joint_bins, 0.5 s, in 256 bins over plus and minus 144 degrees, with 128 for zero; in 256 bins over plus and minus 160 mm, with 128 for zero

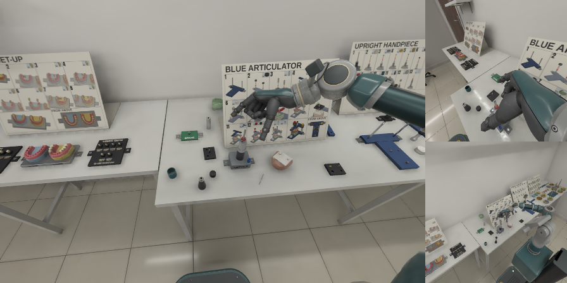R joints 106 72 -105 108 136 -49 2, 472 -146 191, -34 59 -73, 86 51 1, 71, tips 15 -12 123, 15 106 123, 7 43 77, -10 40 66, -22 39 59. Torso joints 562. Base. Head -6 49. Camera 130 -12 521, 65 -6 -75, -10 -100 0

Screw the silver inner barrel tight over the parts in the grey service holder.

124 128 128 128 128 131 125 118 128 143 129 127 112 129 128 128 127 128 128 128 128 128 128 128 128 128 128 128 128
